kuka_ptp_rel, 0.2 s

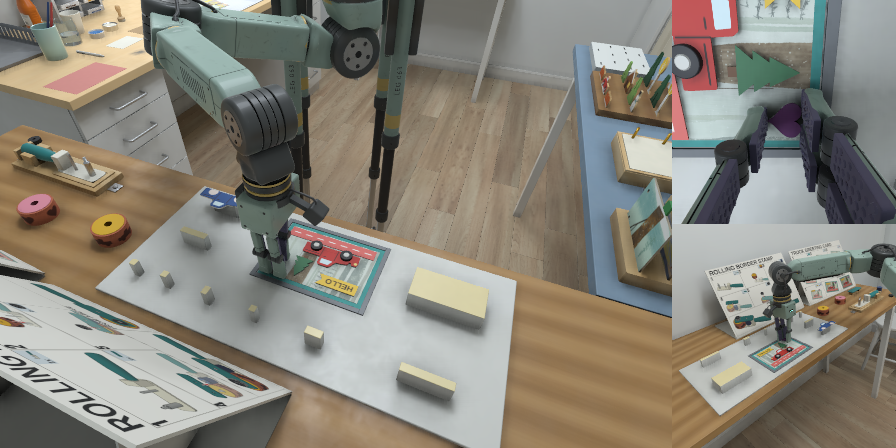R joints 67 103 -88 105 -77 89 -29, 700 -117 23, 0 0 -100, 92 -39 0, 23. Torso joints 577. Base. Camera 1110 -30 496, -72 1 -69, 0 100 2

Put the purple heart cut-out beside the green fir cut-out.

PTP_REL {A1 -0.26, A2 -0.15, A3 -0.23, A4 -0.34, A5 0.06, A6 0.09, A7 -0.15}
GRIP(33.2)
